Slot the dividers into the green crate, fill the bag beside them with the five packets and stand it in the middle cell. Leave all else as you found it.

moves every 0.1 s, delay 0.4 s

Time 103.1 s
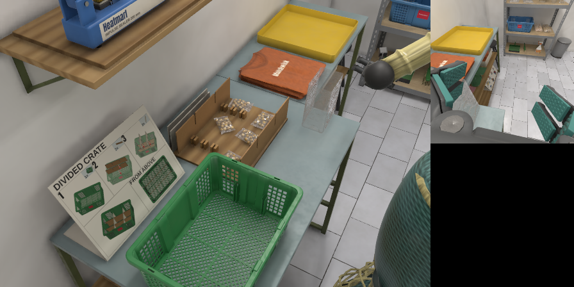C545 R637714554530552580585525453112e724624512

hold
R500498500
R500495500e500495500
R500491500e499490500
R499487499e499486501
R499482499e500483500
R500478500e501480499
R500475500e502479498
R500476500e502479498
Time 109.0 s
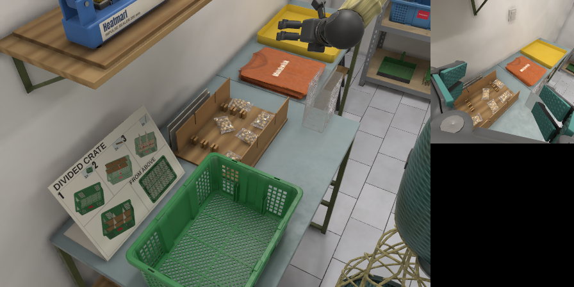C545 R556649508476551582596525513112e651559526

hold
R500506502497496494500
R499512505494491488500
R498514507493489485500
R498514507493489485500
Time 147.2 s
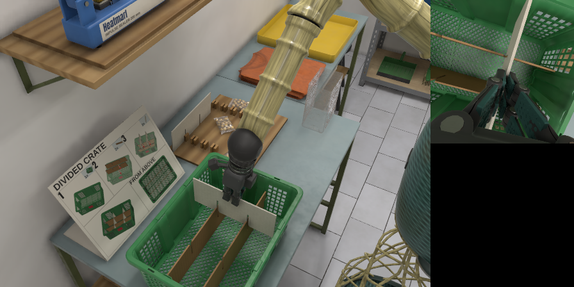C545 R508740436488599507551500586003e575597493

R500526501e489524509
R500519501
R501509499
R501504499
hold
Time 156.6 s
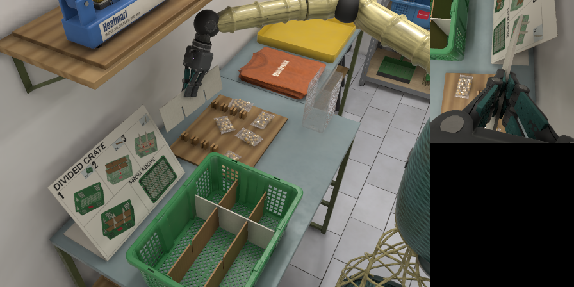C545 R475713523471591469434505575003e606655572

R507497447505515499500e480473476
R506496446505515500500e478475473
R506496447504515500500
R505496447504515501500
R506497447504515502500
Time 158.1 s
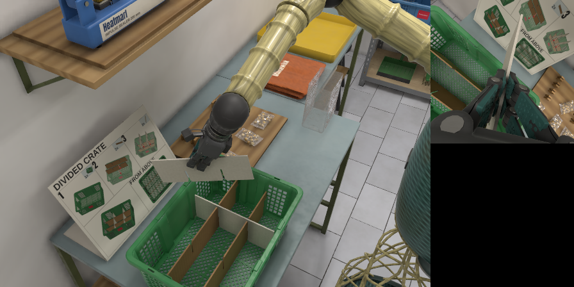C545 R484709438461590517517489598003e572621520

R504509464498510506500e485512472
R505516456498513509500e482512460
R504516458498512509500
R503512468499510507500
R503507483499506504500
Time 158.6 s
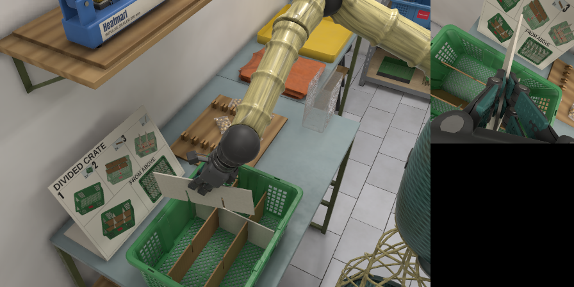C545 R486710422457587523533492594003e567621507

hold
hold
hold
R500512500
R500525500
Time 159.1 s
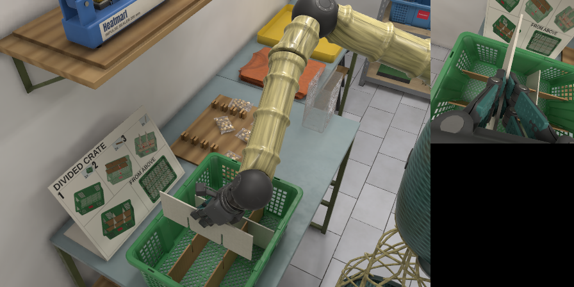C545 R488717404451582530552500586003e560626489

R499536500
R499540501
R501537500
R501531500
R500529500
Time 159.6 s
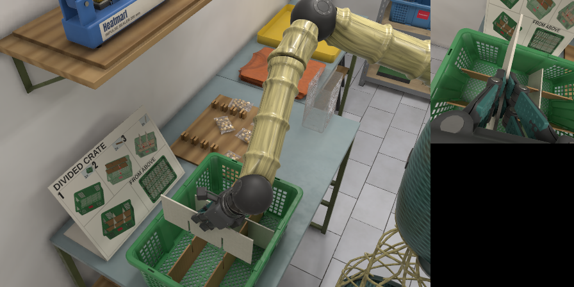C545 R488723404451582530551500586003e559628489

R500530500
R500528499e495526503
R501526500e494535506
R501528500e495532503
R500529500e496534504
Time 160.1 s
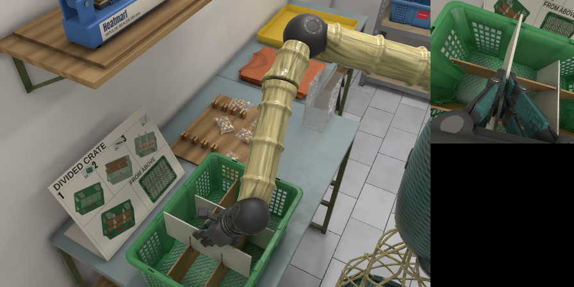C545 R487742404451582530551500586003e555639486

R500525499e497537506
R500519500e499526506
R501511501
hold
hold
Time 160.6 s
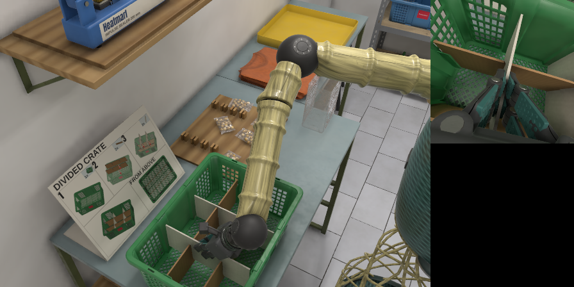C545 R487758404451582530551500586003e552656488

R500502500500500500522
hold
hold
hold
R500497500
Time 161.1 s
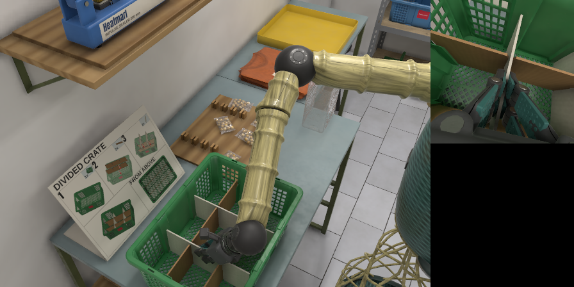C545 R488762404451582530551500586004e552663489

R500487500
R500474500
R501459500
R501450502
R502452511501501500500
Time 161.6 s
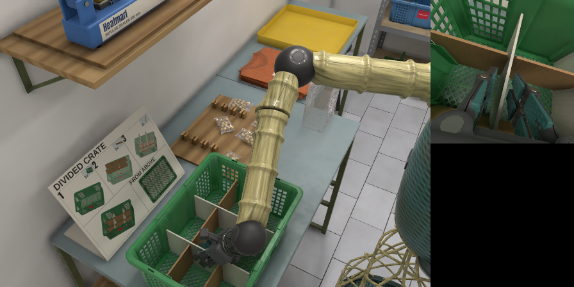C545 R487763404451582529551500586028e552663489

R503460523502503500500
R504470536502505501500
R505478543502507502500
R505486539502506502500
R504490532502505501500
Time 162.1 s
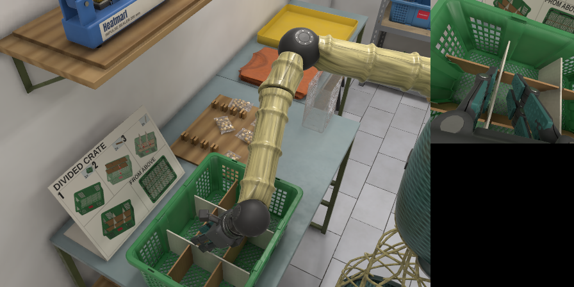C545 R488741406451582530552500586028e554650494

R504493528502504501500
R504493527502504501500
R504494528502504501500
R504495529502504501500
R504497529502504501500
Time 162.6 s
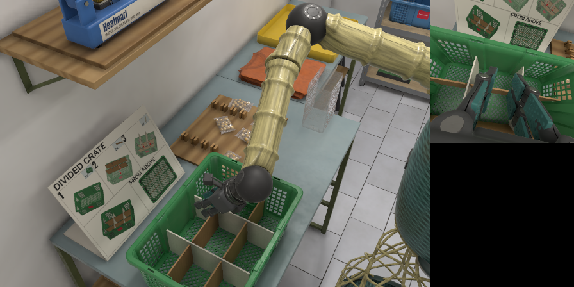C545 R491730427452579538560499580028e561639510

R504497530502504501500
R505497537502505501500
R506498545503507502500
R507500551503508502500
R508501552503507502500
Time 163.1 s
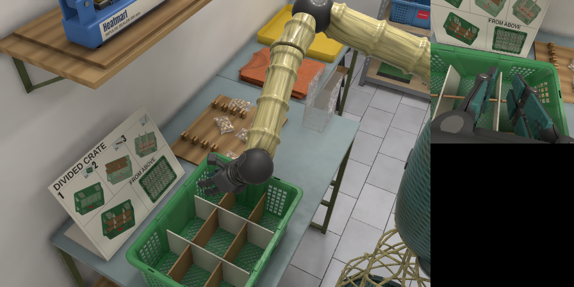C545 R493727443453577544566498575028e566636519

R508503553503507502500
R508504553503508502500
R507504554503508502500
R507504555503507502500
R508504555503507502500
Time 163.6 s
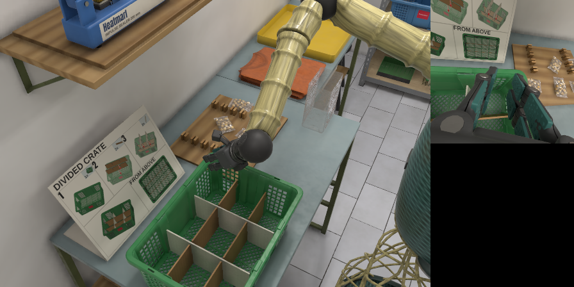C545 R496727466455573552574497568028e574634531

R508504554503508502500
R508505551503508502500
R507507549504508502500
R506508545504507502500
R506511542503507502516
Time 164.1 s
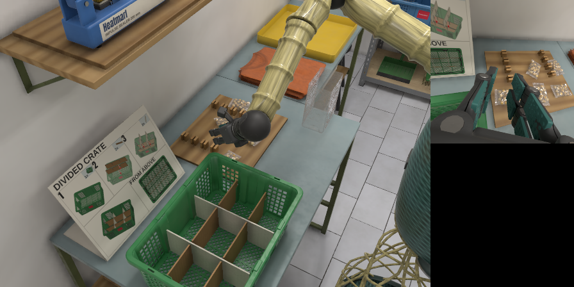C545 R500729496460568561582497557028e585633546

R506513536502506502500
R504514530502505502500
R504514527502504501500
R504517527502504501516
R505525531502505502500
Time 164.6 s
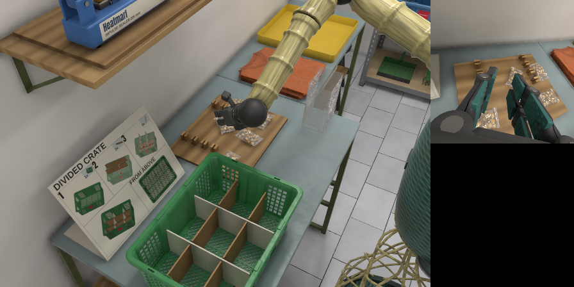C545 R504734522467563570590498544029e594635557

R505533535502506502512
R504531531502505502500
R503523523502504502500
R502512511
R501503502501501500500
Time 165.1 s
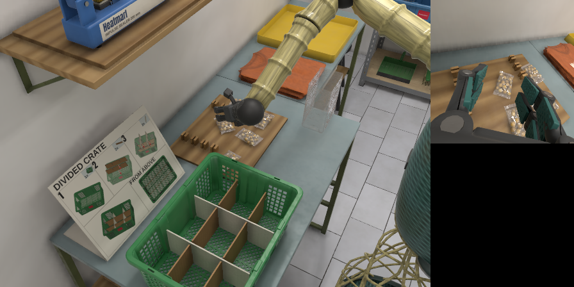C545 R507745540472560575594499535063e597644563

hold
hold
R499508505500499500500
R497518512
R496528517500498500500
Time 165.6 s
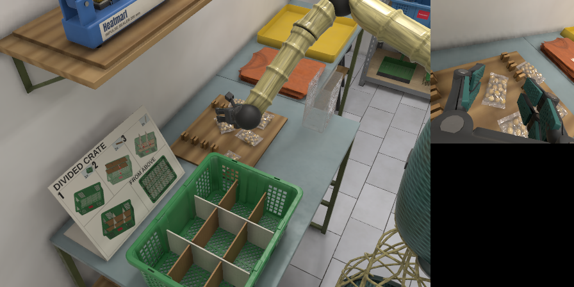C545 R508754549476557578595500530067e597649564

R495532519500497500500
R497529515
R498523510
R498520506
R498518504
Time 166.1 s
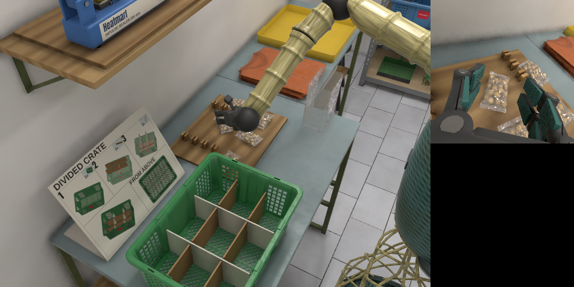C545 R507761553474557578595500531067e597653565

R499511502
hold
hold
R500499499500500500464
hold
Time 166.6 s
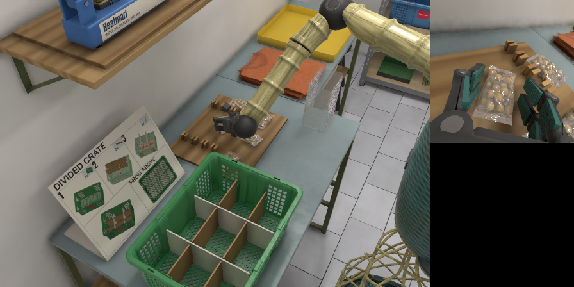C545 R505775559473557577594500533068e596663565

hold
hold
hold
hold
hold
hold
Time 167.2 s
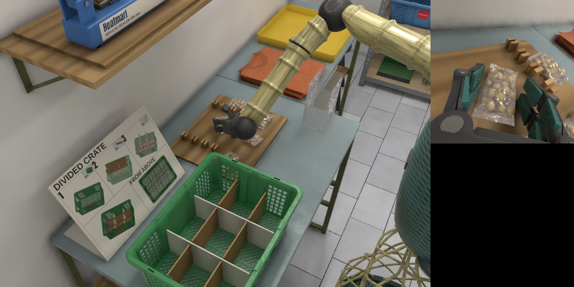C545 R505775559473557577594500533067e596663565

R500499500500500500497
hold
R500500500
hold
hold
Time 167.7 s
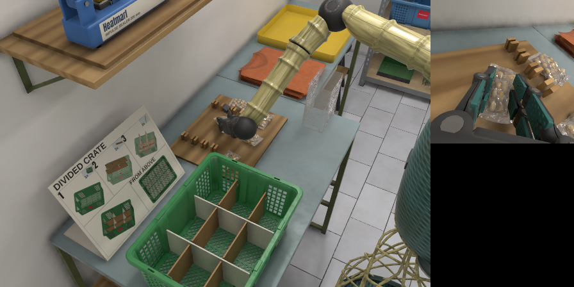C545 R505775559473557577594500533032e596663565

hold
R500491500
R501481500
R507471501499500500500
R514466502497501500500
R523466504494505501500
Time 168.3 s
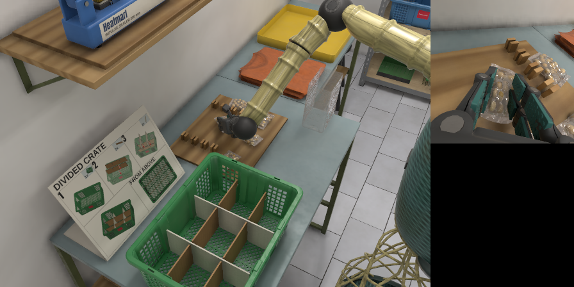C545 R505774559473557577594500533029e596662565

R531469505490509501500
R537470507488510501500
R541469508488510501500
R543469509488511501500
R543469508487511501500
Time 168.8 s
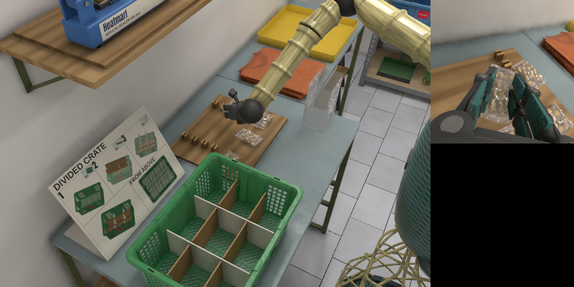C545 R515757561477564574596504527029e609650573

R543469508487510500500
R542469508488510500500
R543469508488511501500
R543469508488511501500
R543468508487511500500
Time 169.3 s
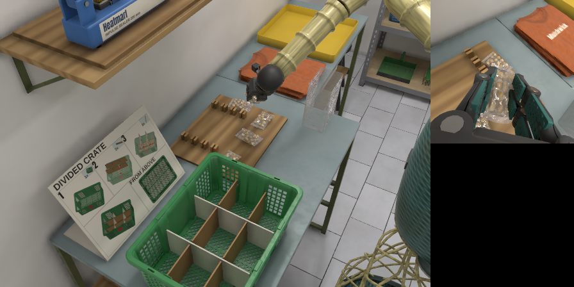C545 R538740565488579560599510507029e637641585

R543469507487511500500
R542469507488510501500
R542470508488510501500
R540472507487511500500
R537475506487511500500
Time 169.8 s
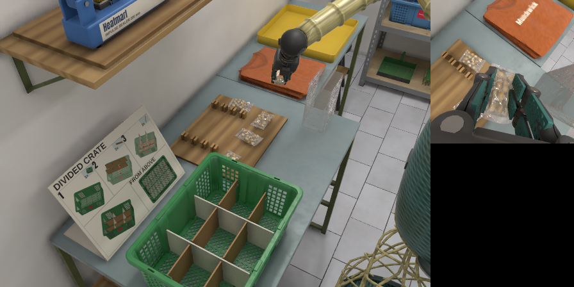C545 R559725569495590544599511487029e662638590

R535480506488510500500
R533485506488510500500
R531492505490508500500
R530499505492506500500
R530502505494506500500
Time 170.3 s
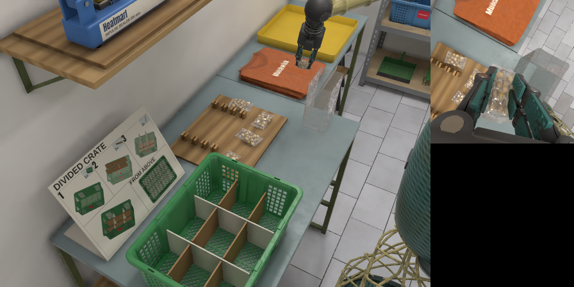C545 R582710573500598521593508465029e698643591

R529504505494505500500
R527509504493505500500
R523512504494505500500
R513509502497503500500
R504503500
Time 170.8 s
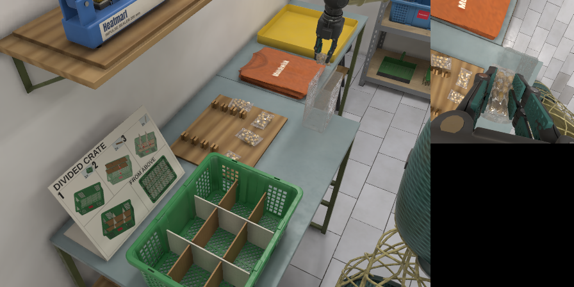C545 R597708575500600507589503454029e714650589

hold
hold
hold
hold
R498511498
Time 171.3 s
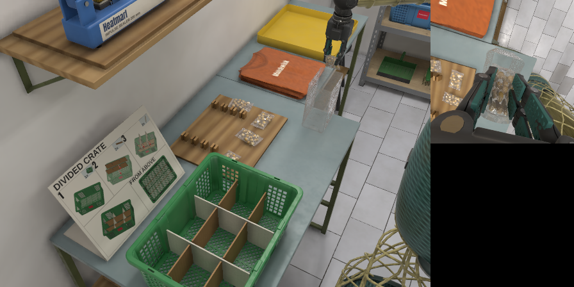C545 R605712577500600500586501449029e725658587

R497524495
R497536496
R499544498499501500500
R501547500
R501545502
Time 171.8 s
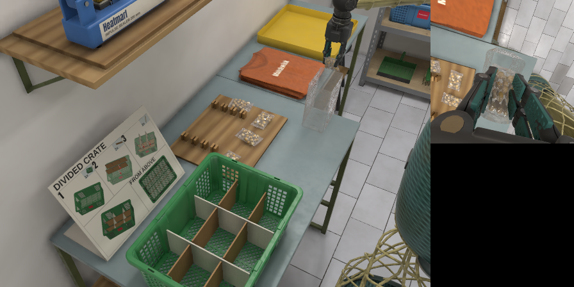C545 R605716576500600500586500449029e724658587

R502542503
R502539503
R502531503e499509501
R502523502
R501512501
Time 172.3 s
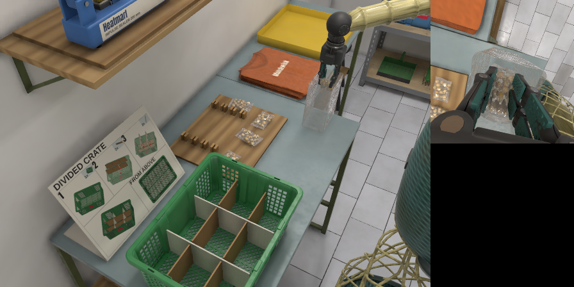C545 R605742576501600499586499448029e722661588

R500503500501500501520
R500499499
R500499499500500500500
hold
hold
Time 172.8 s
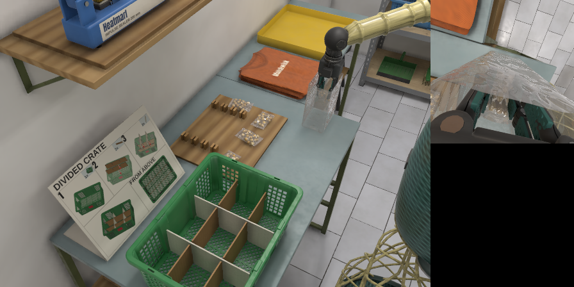C545 R605752578500600500586500448036e721664589

hold
hold
hold
hold
R499487498
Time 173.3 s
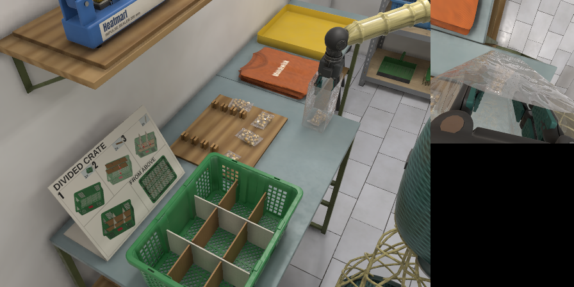C545 R605752578500600500586500448049e721664589

R499472497
R499458496
R498450495
R495447494501499500500
R492450493502497500500
R485461489505493500500
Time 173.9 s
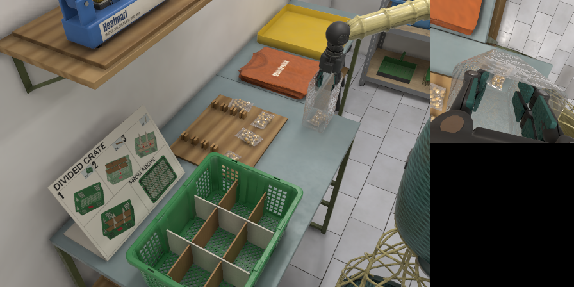C545 R605744577500600500586500448049e722663588

R477473485509488501500
R472481483511485501500e469480507
R470486481512485502500e465481506
R468495480512485502500e462481506
R468503480511485502503
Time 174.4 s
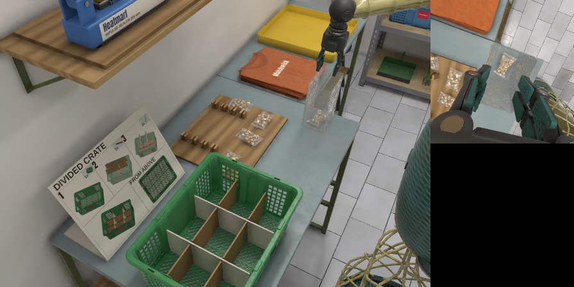C545 R599719572498600508591506458049e718655589

R472508482511485502500
R476510485512485503503
R479512486512485503500
R478514487511485503500
R476517486511485503500
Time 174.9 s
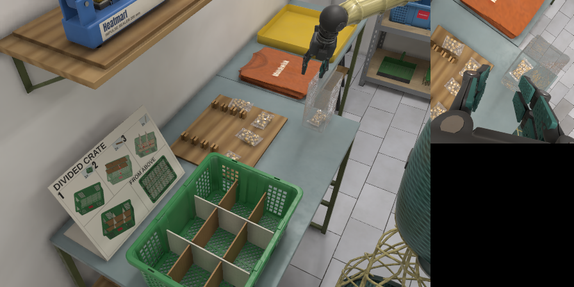C545 R584717563491596526598514484052e702647592

R475519485511485503504
R475521484512484503500
R475522483512484503500
R475523483511485502500e462507499
R474523484511485502504
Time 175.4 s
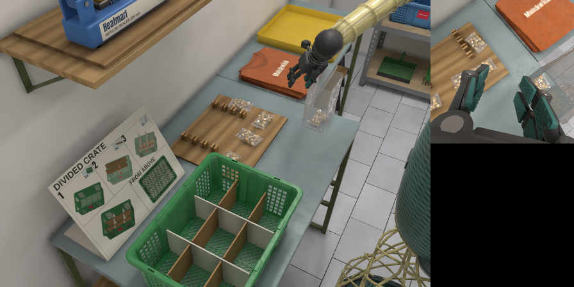C545 R570726555475587543597518519058e681642593

R474523484512485503500
R474522484512485503500
R474522483511485503500
R474523483511485503504
R474522484512485503500
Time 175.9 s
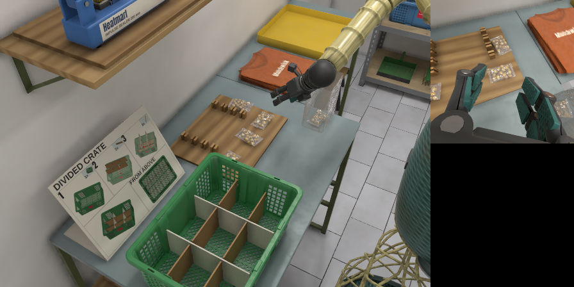C545 R556738546458575551586514549062e659645591

R475522485512485502500
R480518487509487502500
R485513490507491502500
R492507495504495501500
hold
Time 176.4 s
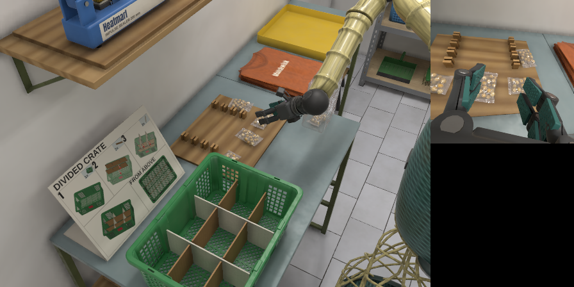C545 R543749538442563552570505571066e642649588

hold
hold
hold
R496509503
R492519507500501500500
